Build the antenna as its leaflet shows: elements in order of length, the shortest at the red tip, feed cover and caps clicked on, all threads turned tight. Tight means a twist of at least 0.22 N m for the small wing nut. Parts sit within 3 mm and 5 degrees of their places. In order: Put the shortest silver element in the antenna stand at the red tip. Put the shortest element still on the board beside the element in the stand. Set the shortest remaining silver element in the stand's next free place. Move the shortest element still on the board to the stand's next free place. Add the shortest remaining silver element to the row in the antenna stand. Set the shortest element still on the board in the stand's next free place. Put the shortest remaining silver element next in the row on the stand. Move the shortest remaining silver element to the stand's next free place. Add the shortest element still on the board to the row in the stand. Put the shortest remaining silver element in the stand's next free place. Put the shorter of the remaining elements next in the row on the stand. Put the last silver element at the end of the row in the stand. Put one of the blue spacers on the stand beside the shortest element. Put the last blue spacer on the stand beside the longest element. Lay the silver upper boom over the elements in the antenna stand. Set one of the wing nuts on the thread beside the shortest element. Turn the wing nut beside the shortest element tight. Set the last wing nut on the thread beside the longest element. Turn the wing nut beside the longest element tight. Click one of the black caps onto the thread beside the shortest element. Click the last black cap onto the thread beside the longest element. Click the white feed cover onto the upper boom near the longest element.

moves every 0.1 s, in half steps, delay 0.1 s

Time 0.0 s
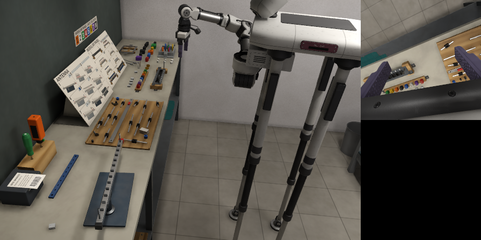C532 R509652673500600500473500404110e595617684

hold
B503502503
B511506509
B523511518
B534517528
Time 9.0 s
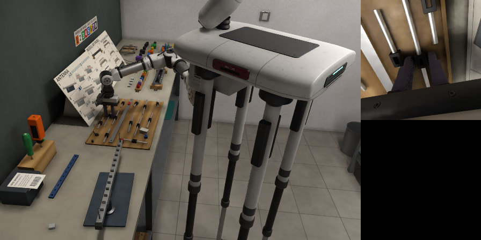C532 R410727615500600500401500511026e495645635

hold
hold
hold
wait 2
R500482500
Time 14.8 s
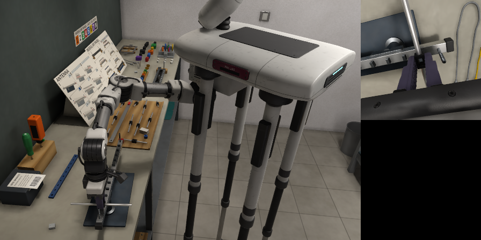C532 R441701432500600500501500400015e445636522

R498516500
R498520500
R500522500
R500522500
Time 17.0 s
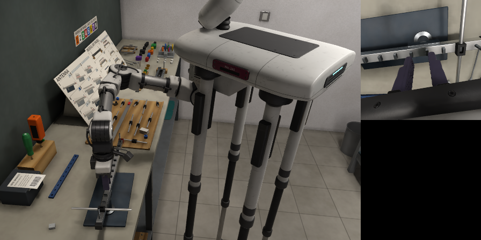C532 R442697454499600499513499401026e441632545

R507492618502466498500e508492614
R507492618502468498500e516494616
R507492618500468500500
R507492618500466500500
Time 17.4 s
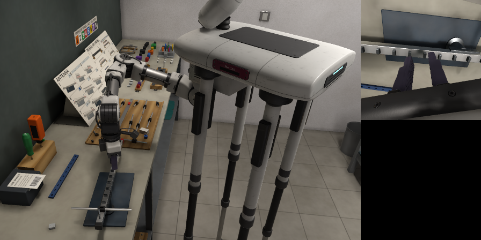C532 R444695479500600500536500407026e443630569

R505490620502466500500
R505492618502466498500e549506615
R505494618502466498500e559506615
R505498618502468500500
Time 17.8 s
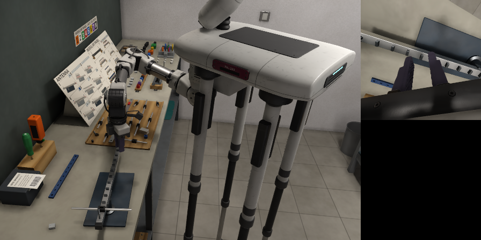C532 R446693503500600500557500418026e451631593

R507502618502468500500
R507506618500468500500
R505508618500468500500e594528596
R506512616502468500500e600524587
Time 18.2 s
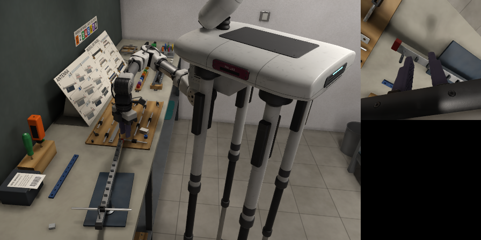C532 R447693527500600499575500434026e467636616

R506518616502466500500
R506524614502466500500
R506528614502468498500
R506532612502468498500e610532549
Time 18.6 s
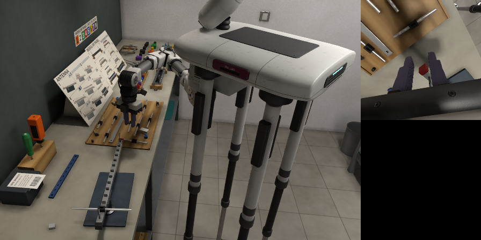C532 R449697552499600499588500453026e490643633

R506536612502466500500e612532539
R504540611502466500500e606534529
R505540610502468500500
R505546601502472500500
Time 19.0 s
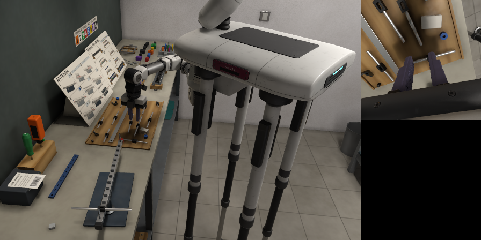C532 R451704575500600500597500475026e513651641

R504558585502480500500e572526507
R501562560500490500500e547526502
R501554533e523522499
R500534510
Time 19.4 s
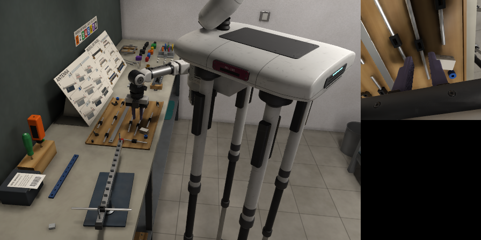C532 R452715593500600500599500489026e528657642

R500516502
hold
R500500500
hold
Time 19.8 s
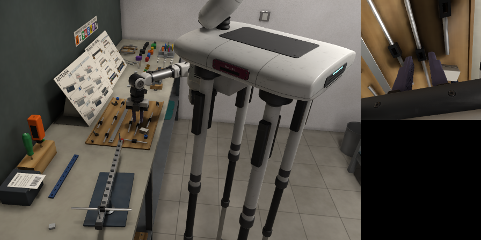C532 R452720594500600500599500490026e529659642

R500506498
R498520498502498500500
R498530498
R500532500
R500524500
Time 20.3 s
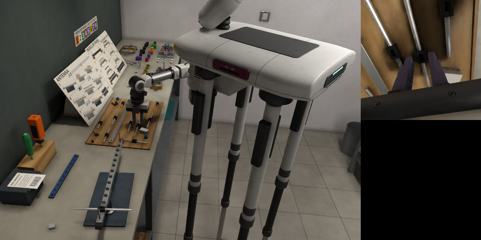C532 R452724594500600501600500490026e528660642

hold
R500502500
hold
R500500500500500500474
R500500500
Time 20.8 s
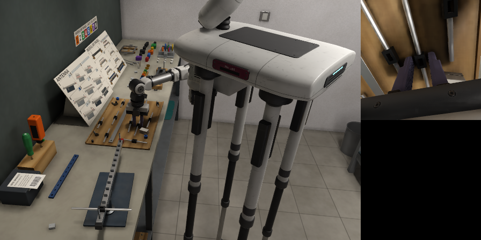C532 R452727594500600501600500490026e528662641

hold
hold
hold
hold
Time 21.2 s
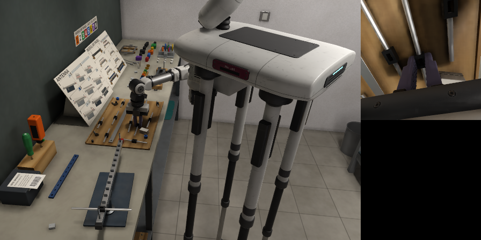C532 R452727594500600501600500490015e528662641

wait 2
R500482500
R501460496
R505438479500502500500
R510426455500506500500e481464504
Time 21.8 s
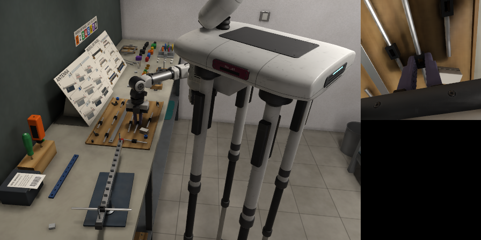C532 R452721593500600501600500490015e528661642

R515428430500514500500e459464499
R519438412498524500500e444466496
R521446404498530500500
R522450400498532500500
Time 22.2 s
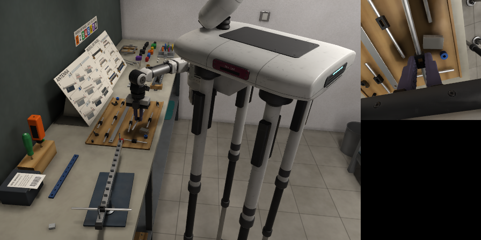C532 R455707578500600501597501478015e521653642

R518452398498532500500
R515458395498532498500
R509464393498534498500
R503470390498534500500
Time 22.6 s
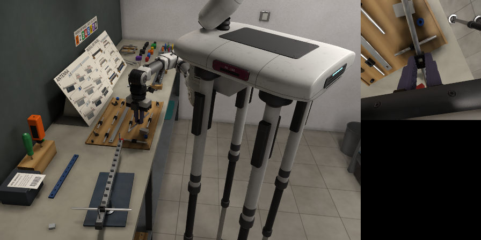C532 R458697557500600501590500456015e502646638

R500478387498534500500e382452431
R496484387498532500500e385452418
R492490388500532500500e391458409
R490494387498534500500e401468401
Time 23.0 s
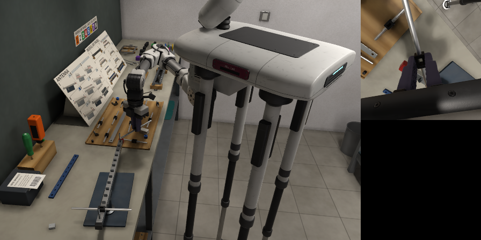C532 R458693533500600501577501436015e477636624

R486498386498534500500e412470397
R483502388498534500500
R481506387500532502500
R480508387500532502500
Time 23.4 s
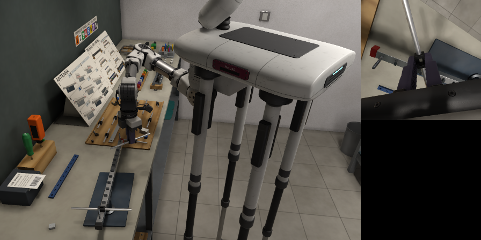C532 R454693510501600501559500419015e457630602

R479508389498534500500
R479508389498534500500e460494391
R479508389498532500500e468494391
R479508389500532502500e475498390
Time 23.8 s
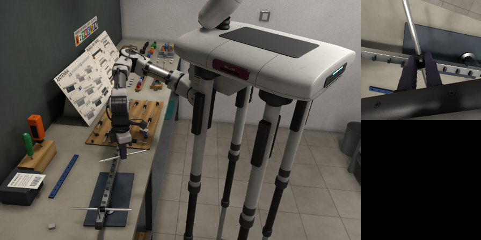C532 R450695487500600501539501408015e446628579

R479508389500534502500e483502392
R479508389498534502500e489508389
R479508389498532500500e495512390
R479508391498530500500e501514392
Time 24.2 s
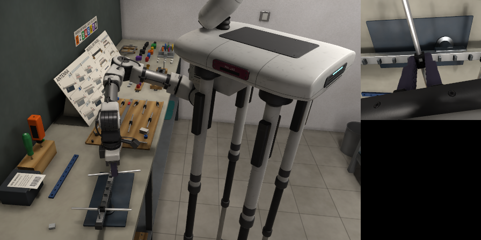C532 R445696463500600501516501401015e441629555

R480508395500522500500e508514399
R482510406500514502500e512518408
R486518433e510518437
R489526465
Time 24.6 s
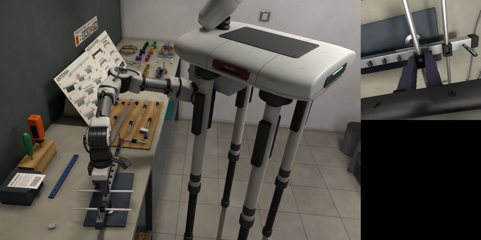C532 R442698442500600501501501400015e442632534

R492518488498500500500
hold
hold
hold
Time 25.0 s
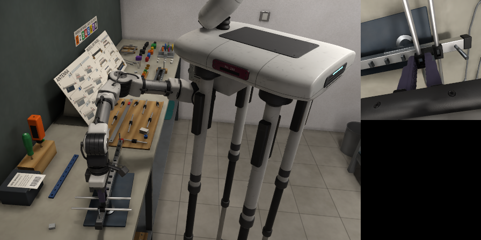C532 R440701440500600500501500400015e443634529

R500506502
R499512504500502500500
R499516504
R498518502
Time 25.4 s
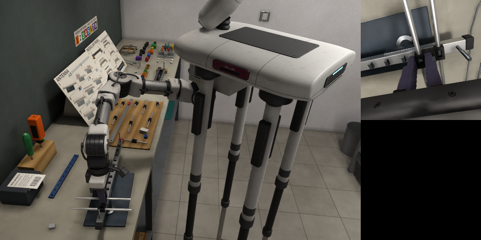C532 R440703440500600500500500400015e443635530

R498522500
R500522500
R500516500
hold
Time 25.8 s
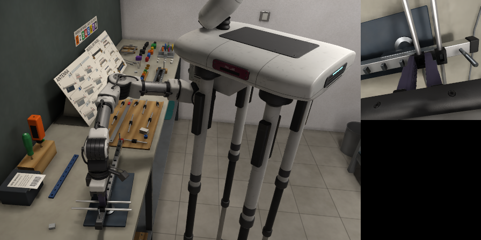C532 R440706440500600500500500400015e442637530

hold
R500506502500500500510
R500506502500500500507
hold
hold
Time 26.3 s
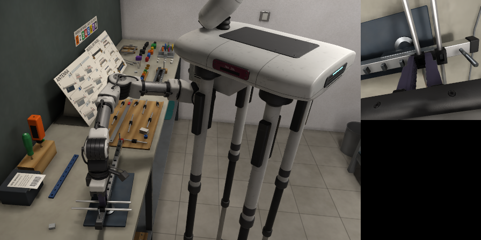C532 R440707440500600500500500400023e442637530

hold
hold
R500490500
R502474502
R503462523500498500500e499472522
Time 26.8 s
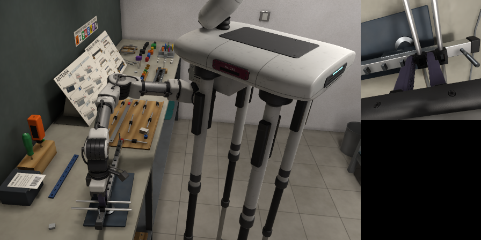C532 R440706440500600500500500400022e442637530

R506464557500496500500e494466556
R508476588500490500504e490474584
R510490605500480500500e490486602
R511500611500470500500e495490607
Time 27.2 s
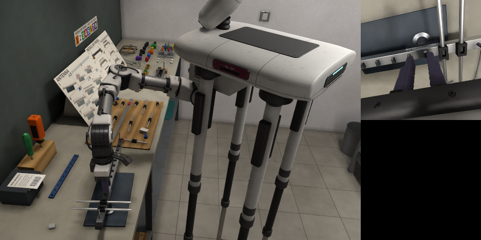C532 R442699453500600500506500400022e441632540

R512502613500466500500e502490611
R512504615502466500500
R512504615502464498500
R512504613500464498500
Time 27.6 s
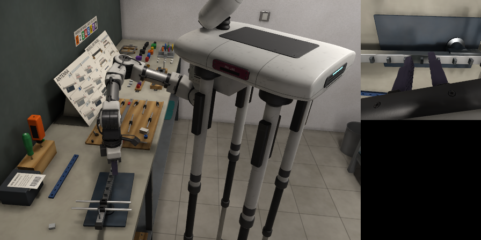C532 R445700477499600500529500404026e442630563

R512504613500464500500e531502613
R510504615502466500500e539498611
R510502615502466500500e548502609
R512504613502464498500e556508610
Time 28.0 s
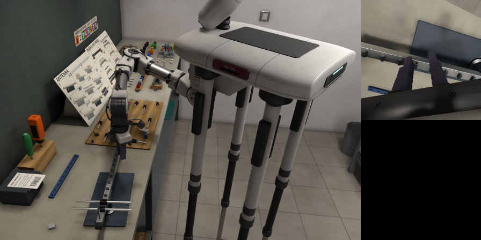C532 R447700500499600500552500415026e448630587

R512504613500464500500e567510607
R510504613502466500500
R508504614502466500500
R506506614502466498500
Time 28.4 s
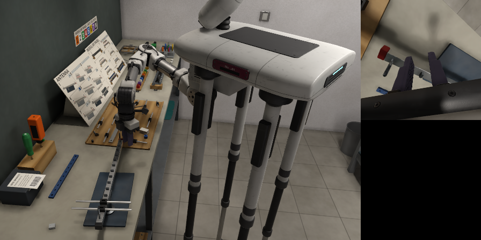C532 R450701524499600500572500431026e462633610

R502510613500466500500e602516586
R500512613500464500500
R496512614502464500500
R492514613502464500500
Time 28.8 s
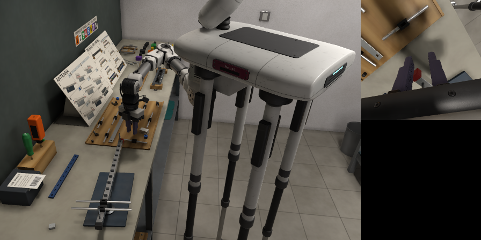C532 R451703547500600499587500451026e484637629

R488518610502466500500
R484520609502466500500e591518532
R478524610502464500500e581516524
R474526609502464500500e570516517
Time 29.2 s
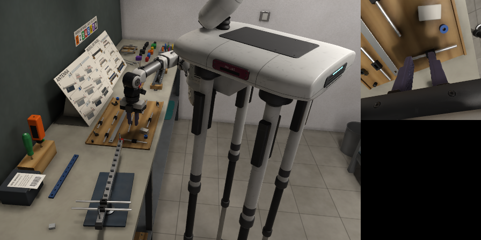C532 R449707570500600500596500474026e506642638

R471528606502466500500e557518512
R472530600502470500500e543516507
R474534593502480500500e532516505
R480536571500490500500
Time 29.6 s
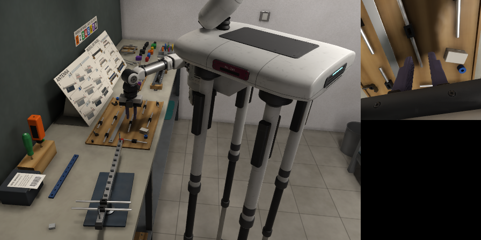C532 R444713592500600500600500496026e518646641

R489538541500496500500
R495530513
R498516502
hold
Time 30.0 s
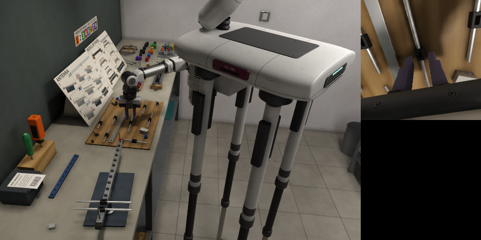C532 R442720600500600500600500499026e521650642

hold
hold
R500512500
R498526500
R498532500
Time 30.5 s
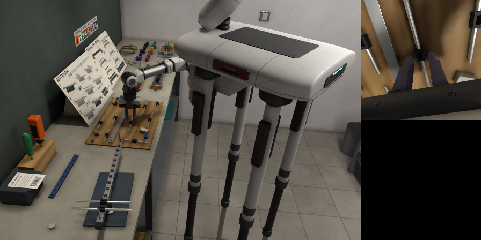C532 R442721600500600500600500499026e521651642

R500528500
R500516500
R500506500
R500502500
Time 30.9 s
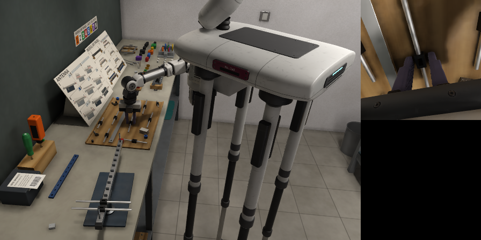C532 R442726600500600500600500499026e520654642

R500500500500500502474
R500500500
hold
hold
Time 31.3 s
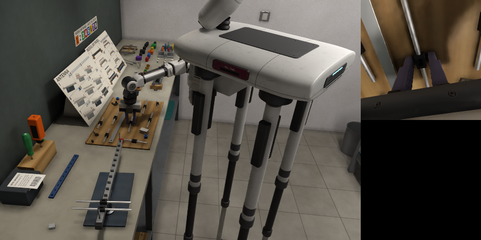C532 R442727600499600500600501499026e521654642

hold
hold
hold
hold
R500482500
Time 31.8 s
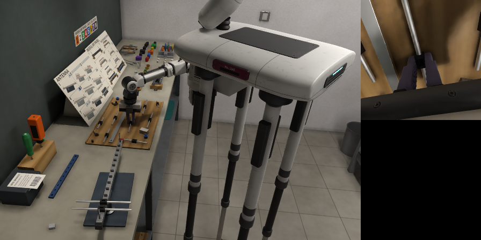C532 R442727600499600500600501499015e521654642

R501460496
R502434482500502498500e490460498
R502418464500506498500e480448496
R499418438500516500500
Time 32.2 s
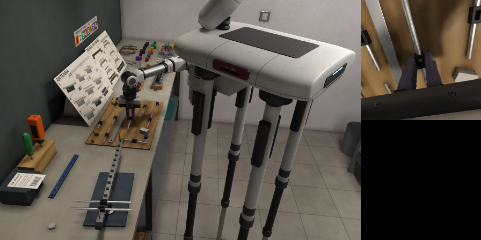C532 R442717597500600500600500498015e521650642

R501430418500526500500
R502440406500532500500
R503444402498534500500e435462480
R501446400498534500500e430456475
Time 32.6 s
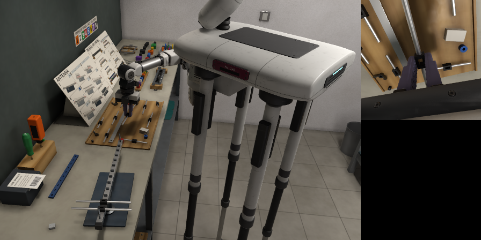C532 R442702580499600501598501479015e512642640

R502448398498534500500e427456470
R502454396498534500500e421458460
R501460394498536500500e418458454
R501468390498536500500e414458444
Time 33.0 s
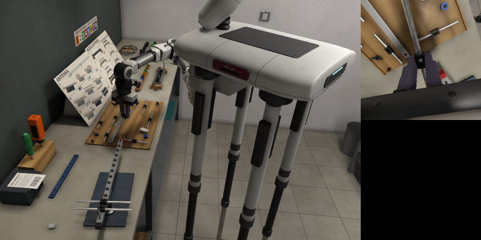C532 R441692559499600501590501456015e496632633

R502476388498534500500e414460436
R502482388498534500500e416462426
R502488388498536500500e412490426
R500494387498536500500e409510421
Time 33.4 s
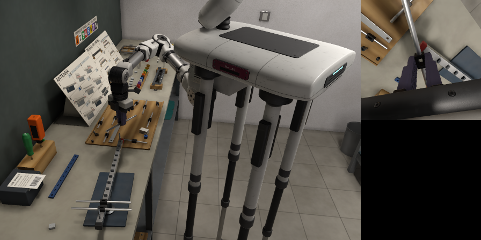C532 R441687536500600501576501435015e478623621

R500502385498534500500
R502508386500534500500
R502510386500536500500e429502401
R502512388498536500500e434520400
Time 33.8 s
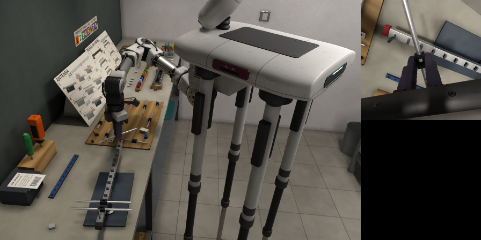C532 R441688512500600501557501418015e460623603

R502514388498534500500e442518397
R502514388500534502500
R502514386500534502500
R500514387498536500500
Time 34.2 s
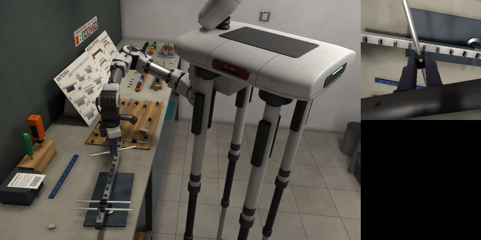C532 R441690488500600501535501406015e447625581

R500514387498536500500e481502391
R500514387498534500500e487502389
R502514388500532502500e493508390
R502518396500524502500e498516397
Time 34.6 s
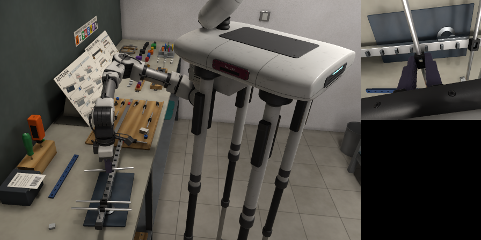C532 R441693465500600501510501401015e442626557

R502524408498514500500e503518411
R499532440498506500500
R498534473
R497522493
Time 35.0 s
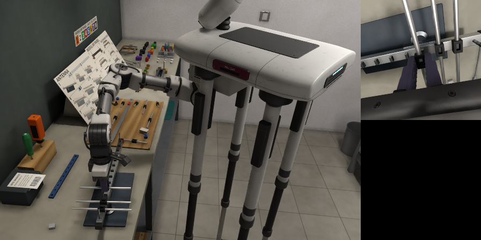C532 R441699448500600501501501400015e442630538

hold
hold
hold
R500506502
R498510502500502500500
